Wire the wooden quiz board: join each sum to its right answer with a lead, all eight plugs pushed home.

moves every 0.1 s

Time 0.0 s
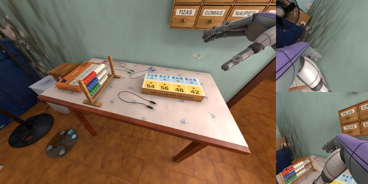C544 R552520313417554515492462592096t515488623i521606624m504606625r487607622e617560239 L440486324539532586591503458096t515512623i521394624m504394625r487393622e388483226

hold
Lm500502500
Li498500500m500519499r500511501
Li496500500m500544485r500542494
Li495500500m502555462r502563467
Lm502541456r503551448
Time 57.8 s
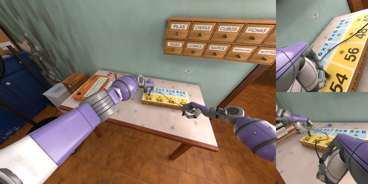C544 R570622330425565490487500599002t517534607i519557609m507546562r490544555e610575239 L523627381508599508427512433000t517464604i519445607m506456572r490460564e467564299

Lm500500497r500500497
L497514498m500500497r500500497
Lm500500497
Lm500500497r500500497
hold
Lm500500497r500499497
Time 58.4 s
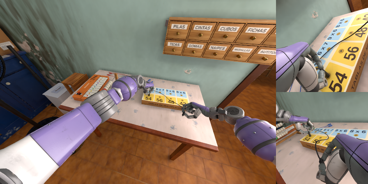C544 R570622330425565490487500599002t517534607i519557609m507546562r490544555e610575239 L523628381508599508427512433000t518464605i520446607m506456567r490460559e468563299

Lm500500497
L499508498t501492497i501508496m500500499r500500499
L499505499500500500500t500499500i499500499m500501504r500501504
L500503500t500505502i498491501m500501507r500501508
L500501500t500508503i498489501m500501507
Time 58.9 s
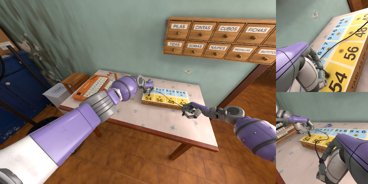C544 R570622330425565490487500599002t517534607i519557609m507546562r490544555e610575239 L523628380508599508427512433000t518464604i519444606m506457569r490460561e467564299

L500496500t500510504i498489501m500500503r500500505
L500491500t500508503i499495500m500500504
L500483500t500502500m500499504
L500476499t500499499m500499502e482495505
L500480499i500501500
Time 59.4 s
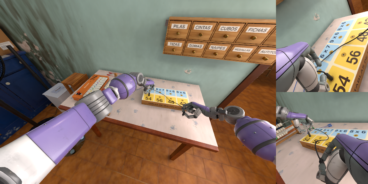C544 R570622330425565490487500599002t517534607i519557609m507546562r490544555e610575239 L523621380508599508427512433013t518473607i517434608m506457575r490460566e462563300

L499491500500500500500
L500499500
hold
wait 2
B501501501
B510505507
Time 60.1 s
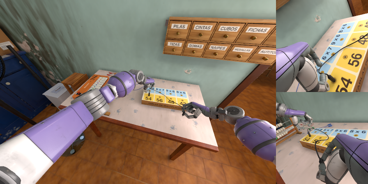C544 R570622330425565490487500599002t517534607i519557609m507546562r490544555e610575239 L523619380508599508427512433012t518472607i517434608m506456574r490460566e460563300

B524512516
B536518524
B540520526
B534517522
L501498497 B519510513
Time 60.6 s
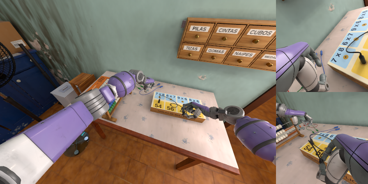C544 R570622329425565490487500599002t517534607i519557609m507546562r490544555e610575237 L523620380508599508427511432012t517472607i517434608m506456574r490460566e461563299

hold
hold
hold
hold
hold
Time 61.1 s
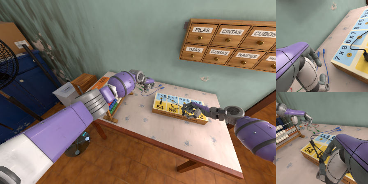C544 R570622330425565490487500599002t517534607i519557609m507546562r490544555e610575239 L523619380508599508427512433012t517472607i517434608m506456574r490460566e460563300

hold
hold
R502495502500505500500 L505484500503504503500
R504490506500510500500 L510467500505509506500
R506488508500513500500 L514452500507512507500
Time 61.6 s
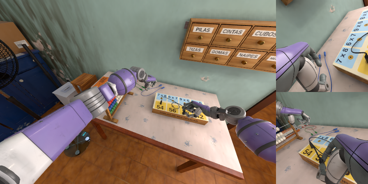C544 R571620331424565495494500600002t517534607i519557609m507546562r490544555e611574237 L525612380505599512423511437012t517472607i517434608m506456574r490460566e460560301

R507490510500515500500 L517443499509513508500
R508492512500516500500 L519438499510515508500
R509494513500517500500 L522437499511516508500
R510496514500518500500 L523443499512516508500
R510496516500519500500 L525447499514517507500
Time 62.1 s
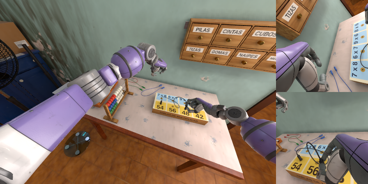C544 R575616338426565517523500597002t517534607i519557609m507546562r490544555e615569234 L535581381496595530408508462012t517472607i517434608m506456574r490460566e464546306

R509497516500519500500 L525459499514518506500
R508498515500518500500 L524470500514518505500e514478500
R508499516500519500500 L524481500515518504500e510481501
R509501517500520500500 L524491500516518503500e508488500
R511504518500520500500t501514491i503487492r500499500 L523506500515518502500e507499499
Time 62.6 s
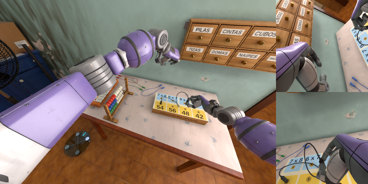C544 R580615348436565541554500584002t517534607i519557609m507546562r490544555e613573235 L548567382502583555400505496012t517472607i517434608m506456574r490460566e470536306

R511505518501520500500t501517489i503484490 L523515500515518501500e508505498
R510508516500520500500t502519487i504482488 L521527500515518500500e508513497
R509508515500519500500t503521485i504480486 L520533500515517499500e511518495
R508511514500518500500t505523484i505478484 L518540500514517498500e517523492
R507512512500516500500t505523483i505477482 L516540501512516498500e525522488
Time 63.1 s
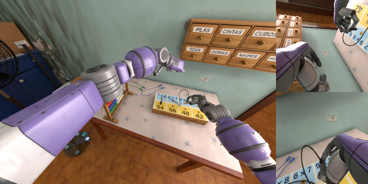C544 R586619357453565560578500562001t515535606i519557609m507546562r490543555e597589238 L560580382522566571404502528012t517472607i517434608m506456574r490460566e476542303

R505513510500515500500 L512534502511514497500e534516484
R504515508500513499500t505522484i505478482 L508523501509509498500e538503482
R502509505500508499500 L504512498505505499500e528495487
hold
R500501500t505518488i504481486r500501499
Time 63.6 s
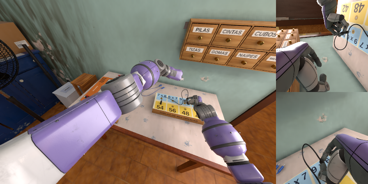C544 R588624361464565567588500547001t515536606i519557609m507546562r490543555e586595241 L564590382535557574409501542012t517472607i517434608m506456574r490460566e490545297

Rt504513491i503485489m500500499 L500499501
Rt504510493i502488492
hold
Rm500500501r500500501
hold
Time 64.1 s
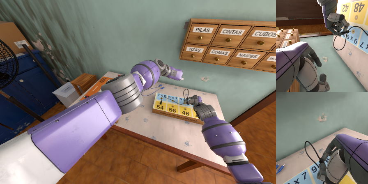C544 R588624361464565567588500547001t516535606i518557609m507546561r490544555e586595241 L564590382535557575409500542012t517472607i517434608m506456574r490460566e490545297

hold
hold
R501503501
R501505501
R501505501
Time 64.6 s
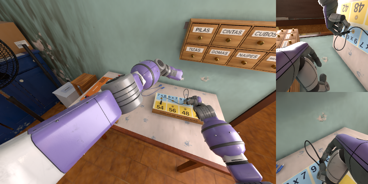C544 R588625361464565567588500547001t516535606i519557609m507546562r490544556e586595241 L564590382535557575409500542012t517472607i517434608m506456574r490460566e490545297

R500503501
R500503500
R500503500
R500504500
R500504500
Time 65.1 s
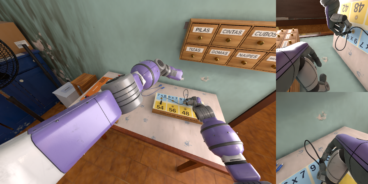C544 R588627361464565567588500547001t516535606i519557609m507546562r490544556e585596242 L564590382535557575409500542012t517472607i517434608m506456574r490460566e490545297

R500503500t503512494i503487492r500499500
hold
hold
hold
R500503499498501499500
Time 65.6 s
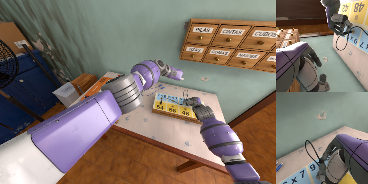C544 R588627361464565567588500547002t517534607i518556608m507546562r490543556e585596242 L564590382535557575409500542012t517472607i517434608m506456574r490460566e490545297

R500505499497501498500
R500507499497500497500t502514493i503486492
R500507499497500497500t501517491i503484490
R500506499498500498500t502519489i504482488
Rt502521487i504480486
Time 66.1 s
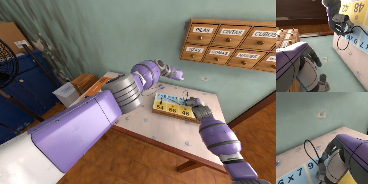C544 R588629361467569565588498547002t518534607i519556608m507546562r490543556e584596242 L564590383535557575409500542012t517472607i517434608m506456574r490460566e490545297

R500504499499500499500t502523485i504478484
Rt503525483i505477482
hold
Rt502526482
Rt502526482i505476482
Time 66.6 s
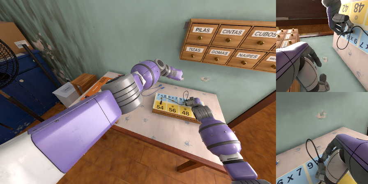C544 R588629361468569564588497547001t519534607i519556608m507546562r490543556e584596242 L564590382535557575409500542012t517472607i517434608m506456574r490460566e490545297

hold
R500503500t502524484i505479484m500499501r500500501
R500502500t500514491i502489491m500499505r500498504
R500501500t499501499i500503498m499499507r500497507
Rt498496500i499508499m499499510r500499506
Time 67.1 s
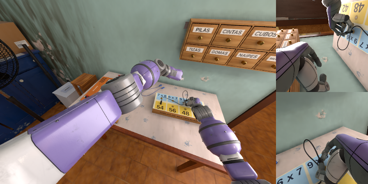C544 R588629360468570564588498547001t519535606i520557607m506544568r490540561e584596242 L564590382535557575409500542012t517472607i517434608m506456574r490460566e490545297

R500498500495499496500t498495502i497508500r500499506
R500494501485495487500t499494501i498506500r500500504
R499491502478493481500t500498499i499502500
R498492502476492479500
R498493501477492481500t500501499i500499500 L500501500
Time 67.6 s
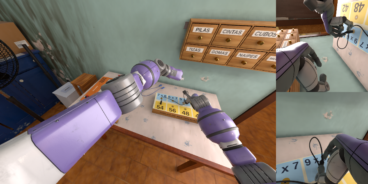C544 R588628360482590541583491555009t517530606i518564607m506544574r490540566e587591251 L564590383534557575409500542012t517472607i517434608m506456574r490460566e490545297

R498492501478493482500
R498494501480494484500e497484529
R498495502482495485500e495485527
R499497501487496489500
R499498501
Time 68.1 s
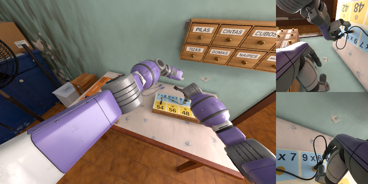C544 R589625359507599508574490567008t517530606i518564607m506544574r490540566e586583265 L564590382535557575409500542012t517472607i517434608m506456574r490460566e490545297

hold
hold
hold
R499501501
R498501501
hold
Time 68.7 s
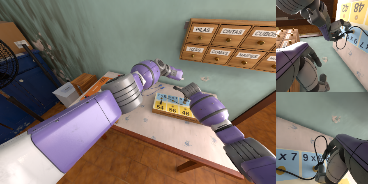C544 R588625359507599507573490567008t517530606i518564607m506544574r490540566e585583265 L564590382535557575409500542012t517472607i517434608m506456574r490460566e490545297

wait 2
R500500500500499500500t500504500i500495500
hold
Rt500504500
Ri501495500
R501502500t500502500i501495500
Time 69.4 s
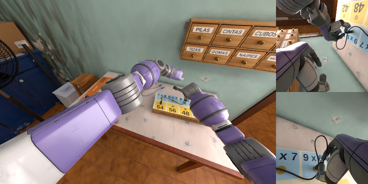C544 R588625359507599507573490568002t517534606i518559608m506544574r490540566e585583265 L564590382535557575409500542012t517472607i517434608m506456574r490460566e490545297

R501504500t500502500i501495500
R501505499t500502500i500495500
R500506499t500503500i500495500
R501507499t500498500i500499500
R501510499500500500500t501503498i501496497r500500499
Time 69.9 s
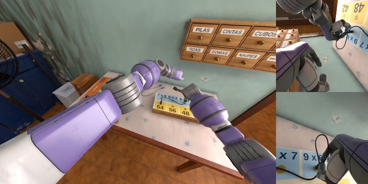C544 R589626360507599508573489568000t517536606i519554608m506543574r490540566e585583265 L564590382535557575409500542012t517472607i517434608m506456574r490460566e490545297

R500512499t501507496i501492495m500500497r500500497
R500512499t501510496i502490495
R500509499m500500497r500500497
Rm500500497r500500497
Rm500500497
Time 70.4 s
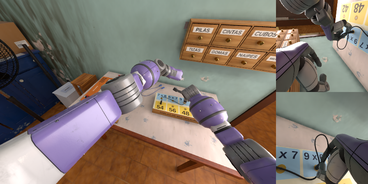C544 R589628360507599508573489568000t517536605i519555607m506544570r490541562e585584265 L564590382535557575409500542012t517472607i517434608m506456574r490460566e490545297

Rm500500497r500500497
hold
R500506499t501505498i501494497m501500500r500501500
R500503500500499500500t500498501i499504500m500500502r500500504
R500502500t500493502i499510501r500499506
R500499500t500491503i498511501m500500502r500499506
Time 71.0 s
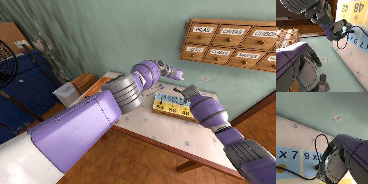C544 R589628360507599508572489568003t517534605i518561608m506544569r490540564e585584264 L564590382535557575409500542012t517472607i517434608m506456574r490460566e490545297

R500494500t500490503m500500502
R500487500t500496501m500500505
R500479500
R500476500t500501499
R500484500t500501499
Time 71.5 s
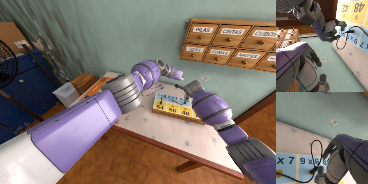C544 R589619360507599509572489568012t517527607i517566608m506544574r490540566e587582265 L564590382535557575409500542012t517472607i517434608m506456574r490460566e490545297

R500495500i500499500
R500500500
hold
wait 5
R500491497501497499500
R500482494502494499500
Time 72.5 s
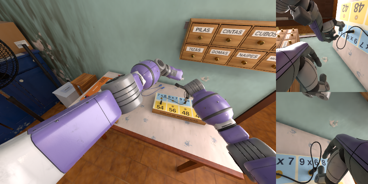C544 R589618359507599509572489569012t517528606i517566608m506544574r490540566e588582265 L564590382535557575409500542012t517472607i517434608m506456574r490460566e490545297

R500475491502492499500
R500470490502491498500e519491490
R501466489502491498500
R500464488502490498500
R500461486502489498500
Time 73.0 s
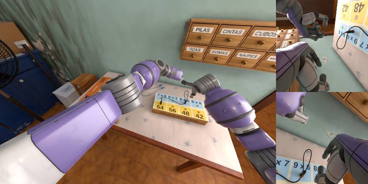C544 R589601354509598515558483579011t517528606i517566608m506544574r490540566e597578259 L564590382535557575409500542012t517472607i517434608m506456574r490460566e490545297

R500461485502489498500
R500460485502489499500
R500460484502489499500
R500461483503488499500e521482487
R500463482503488499500 L499499501
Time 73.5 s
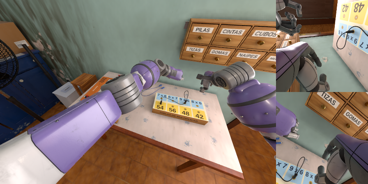C544 R589580346509597521540477589011t517528606i517566608m506544574r490540566e607570253 L564590382535557575409500542012t517472607i517434608m506456574r490460566e490545297

R501471485503489499500 L496494502499498500500e476508510
R501477487502491499500 L492492497498497500500e455513517
R499481489502492499500 L489496492496497500500e454508516
R499479487502491499500 L483491489494495499500
R501478484503489500500 L474487486492493498500
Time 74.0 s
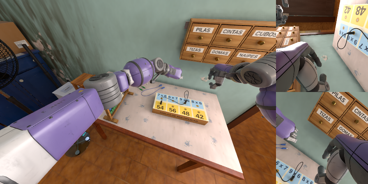C544 R588567339507596527523472593011t517528606i517566608m506544574r490540566e615564246 L559587380530561574407502537012t517472607i517434608m506456574r490460566e472547303

R502476481504488500500 L463484482490491497500
R500479480504487500500 L455485477488489497500
R500483480504487500500 L449485474487489496500
R501486480503487500500 L444485472486488495500
R501490480503486500500 L439486470486488494500
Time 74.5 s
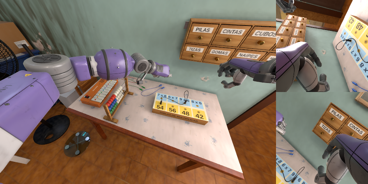C544 R589557329500594535501465594011t517528606i517566608m506544574r490540566e622555231 L534580368521573565402514516012t517472607i517434608m506456574r490460566e437534306

R500493481504486500500 L436486469486488494500
R500497481504486500500 L431487469486487493500
R501500481504487500500 L430488468486487492500e433495463
R501503481504487501500 L428489467487487492500e434494454
R501506482503488501500 L428489467487488491500e440495447
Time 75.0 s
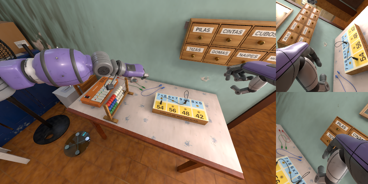C544 R588555319490591541479458588011t517528606i517566608m506544574r490540566e620562219 L499574351518584551404527489012t517472607i517434608m506456574r490460566e402532290

R502509482503488501500 L427490467488489490500e443497438
R502511483503488501500 L428491468489489489500e451499432
R501512484503488501500 L431492469490490490500e461498431
R501513486503488501500 L433492471491490490500
R501515487502489501500 L436494472492491489500
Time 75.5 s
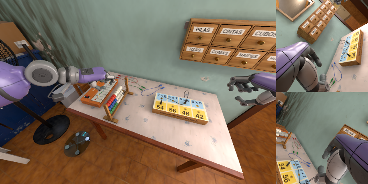C544 R589561310479588543461452579011t517528606i517566608m506544574r490540566e613574212 L462570333526588539416540465012t517472607i517434608m506456574r490460566e378531254

R501513487502490501500 L441494474493492489500
R501513489502490501500 L446494477494493490500
R501511490502491501500 L451495479495493491500
R501507491501491501500 L457495482496494491500e500503460
R501504492501492502500 L463496485497494491500e502507467
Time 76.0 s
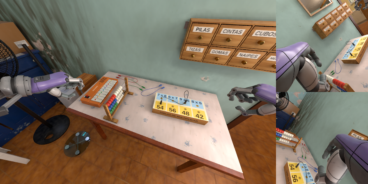C544 R589566305470586542450448570011t517528606i517566608m506544574r490540566e608579209 L437568321536587534428549450012t517472607i517434608m506456574r490460566e374530225

R501501495501494501500 L475497490498496494500
L489499496
R500500500500499500500
L500500501500500500500
L500500500
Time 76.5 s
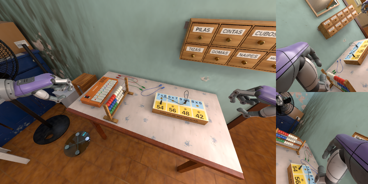C544 R589567303466585541446447565011t517528606i517566608m506544574r490540566e608580210 L429567318541585534434553446012t517472607i517434608m506456574r490460566e375531220

hold
R500503500 L500504500499500500500
R500512500499500500500e499510501 L500512500e500505502
R500522501e498521502 L500521501499500500500e501511503
R500526500e498527502 L500526500e501516502
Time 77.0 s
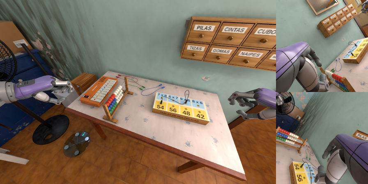C544 R588569301466585540446448566011t517528606i517566608m506544574r490540566e607580208 L429568316541585533435552445012t517472607i517434608m506456574r490460566e375530219

R500523500e498527502 L500524500e502518501
R500518500e499524503 L500518500e502518499
R500512500501500500500e501521504 L500512500501500500500e502517498
R500503500 L500504500
hold
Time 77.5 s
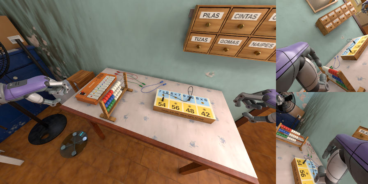C544 R588565297466585541446447565011t517528606i517566608m506544574r490540566e606580206 L428565312541585533435553446012t517472607i517434608m506456574r490460566e375527215

L500498500
L500501500
hold
B501500499
B509498493
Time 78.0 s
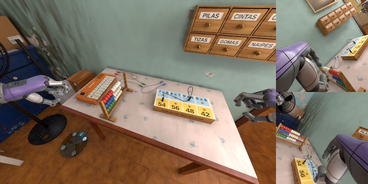C544 R588565297466585541446447565011t517528606i517566608m506544574r490540566e606580206 L429565312541585534435553446012t517472607i517434608m506456574r490460566e375527214

B522496481
L501501503500500500500 B537493469
B550490459
B556488454
B560486450
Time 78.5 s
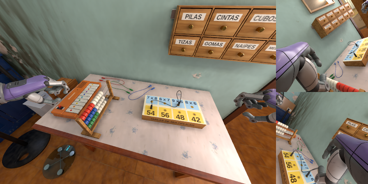C544 R588565297466585541446447565011t517528606i517566608m506544574r490540566e606580205 L429565312541585534435553446012t517472607i517434608m506456574r490460566e375527209

B558487451
B552489456
B540492466
B527494477
B511497490
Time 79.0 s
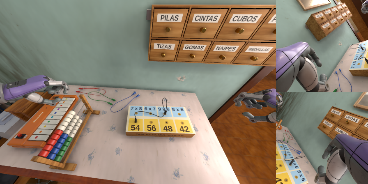C544 R588565297466585541446447565011t517528606i517566608m506544574r490540566e606580205 L428565312541585534435553446012t517472607i517434608m506456574r490460566e375527213

hold
hold
hold
hold
hold
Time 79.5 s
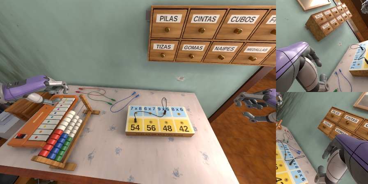C544 R588565297466585541446447565011t517528606i517566608m506544574r490540566e606580206 L428565312541585534435553446012t517472607i517434608m506456574r490460566e375527214

hold
hold
L504499515497497500500
L508498532494494501500
L511500550492493501500
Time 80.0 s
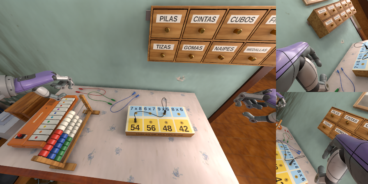C544 R588565297466585541446447565011t517528606i517566608m506544574r490540566e606580206 L430565321538587531437549440012t517472607i517434608m506456574r490460566e374526221

L512502562491492500500
L515506573490490499500
L517510576489488499500
L520515576489487498500e524518574
L522518572489487497500
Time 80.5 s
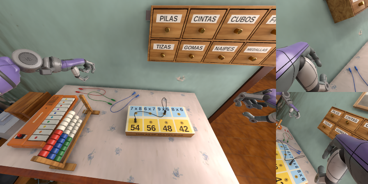C544 R588565297466585541446447565011t517528606i517566608m506544574r490540566e607580206 L438569355536591521450538422012t517472607i517434608m506456574r490460566e380534258

L525522565489487497500
L529527557488486497500
L531530545489485496500
L533533534489485495500
L534536522490485494500e530505527
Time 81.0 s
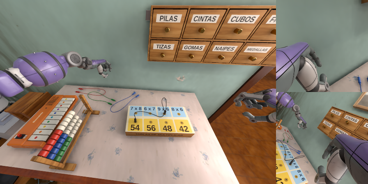C544 R588565297466585541446447565011t517528606i517566608m506544574r490540566e607580206 L455585382541591509476521405012t517472607i517434608m506456574r490460566e400540285

L537539512490485493500
L536539502491485493500
L535540494492486493500
L533538489493487492500
L531537487493487492500
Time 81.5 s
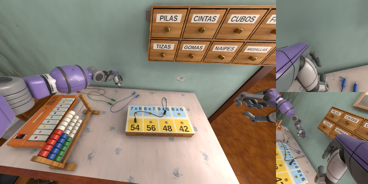C544 R588565297466585541446447565011t517528606i517566608m506544574r490540566e607580206 L473603382550586507499508400012t517472607i517434608m506456574r490460566e410544292

L524532491494488492500
L518528496495490493500
L510517499497494496500
L503506500499497499500
hold
